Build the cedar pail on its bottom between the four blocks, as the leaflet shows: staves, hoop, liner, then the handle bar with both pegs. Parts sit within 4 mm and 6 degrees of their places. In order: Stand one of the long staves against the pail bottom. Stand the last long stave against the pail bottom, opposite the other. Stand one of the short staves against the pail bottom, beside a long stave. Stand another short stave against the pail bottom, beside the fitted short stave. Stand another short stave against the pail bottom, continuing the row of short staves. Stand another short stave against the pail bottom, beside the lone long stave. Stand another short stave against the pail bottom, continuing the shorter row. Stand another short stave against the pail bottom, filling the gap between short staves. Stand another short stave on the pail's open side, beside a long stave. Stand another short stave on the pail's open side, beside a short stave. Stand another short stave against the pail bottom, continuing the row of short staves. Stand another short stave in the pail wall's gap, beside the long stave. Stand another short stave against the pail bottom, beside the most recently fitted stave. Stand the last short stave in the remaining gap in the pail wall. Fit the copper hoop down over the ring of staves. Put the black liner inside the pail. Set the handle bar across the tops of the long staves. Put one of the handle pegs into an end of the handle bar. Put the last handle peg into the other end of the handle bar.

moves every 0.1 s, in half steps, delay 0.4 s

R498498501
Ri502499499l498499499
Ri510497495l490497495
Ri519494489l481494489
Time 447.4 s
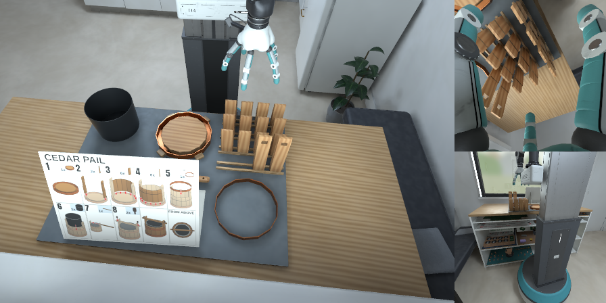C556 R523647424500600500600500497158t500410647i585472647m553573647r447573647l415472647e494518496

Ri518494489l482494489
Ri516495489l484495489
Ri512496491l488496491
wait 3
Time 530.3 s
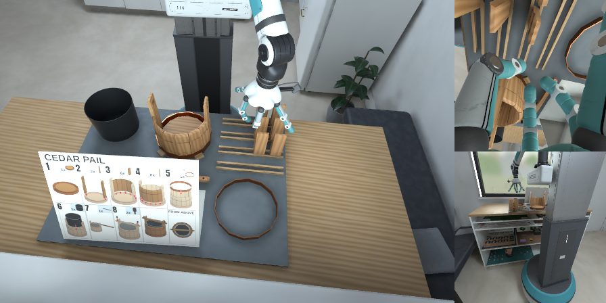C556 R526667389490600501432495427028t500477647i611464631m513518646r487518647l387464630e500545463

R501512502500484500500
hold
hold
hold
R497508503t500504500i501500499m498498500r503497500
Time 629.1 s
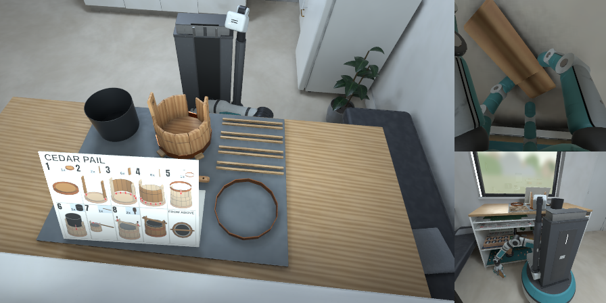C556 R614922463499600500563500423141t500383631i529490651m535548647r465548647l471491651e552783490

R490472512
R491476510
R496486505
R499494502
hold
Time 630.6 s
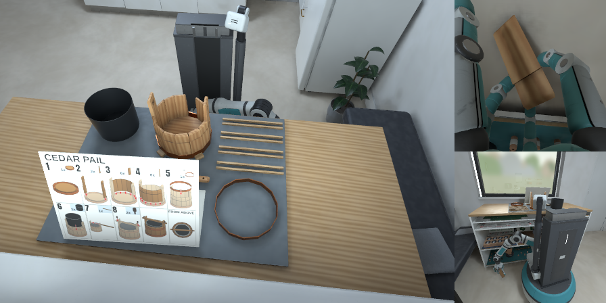C556 R611911467499600500563500423127t500404645i528490651m535548647r465548647l472491651e549771493

hold
hold
Rt500494498
hold
Rt500508501
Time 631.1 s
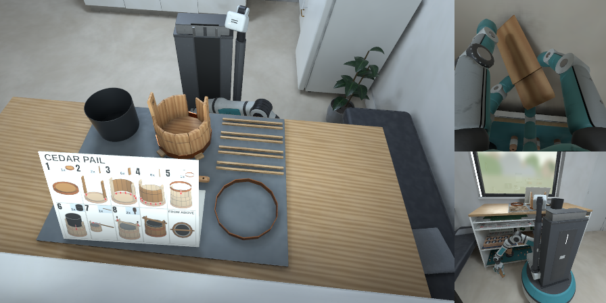C556 R611911467499600500563500423112t500427654i528490651m535548647r465548647l472491651e549771493

Rt500516503
Rt500517503
Rt500512501
hold
Rt500505500
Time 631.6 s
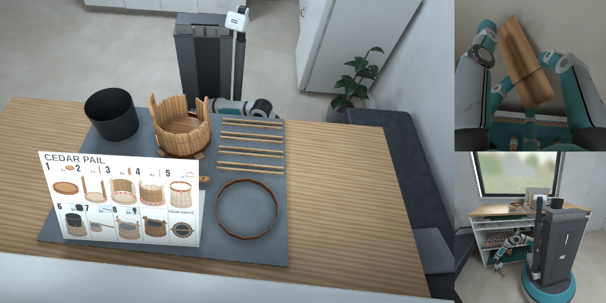C556 R611911467499600500563500423110t500429655i528490651m535548647r465548647l472491651e549771493

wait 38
Rt500504499m496494500r504494500
Rm498497502r502497502
Rt500505499m498497502r502497502
Rt500506499m498497502r502497502
Rt500507499
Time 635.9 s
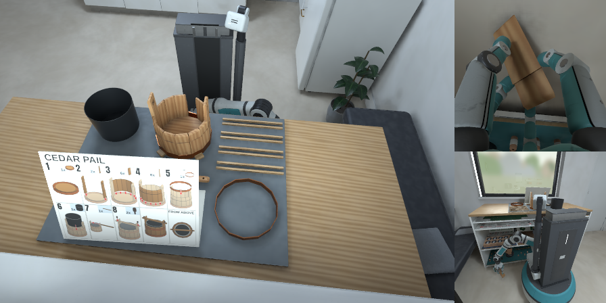C556 R611911467499600500563500423098t500447657i528490651m535548647r465548647l472491651e549771493

Rt500506498m498497501r502497501
Rt500505498m498497501r502497501
Rt500505498m498497501r502497501
hold
hold
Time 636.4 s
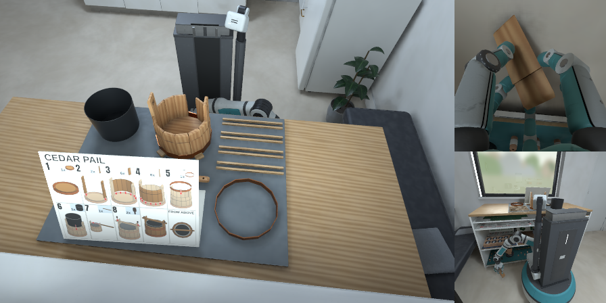C556 R611911467499600500563500423084t500455655i528490651m531543649r468543649l472491651e549771493

hold
Rt500506497m496495499r504495499
Rm498497501r503497501
Rt500506497m498497501
Rt500506497m498497501r502497501
Rt500505497m498497501r502497501
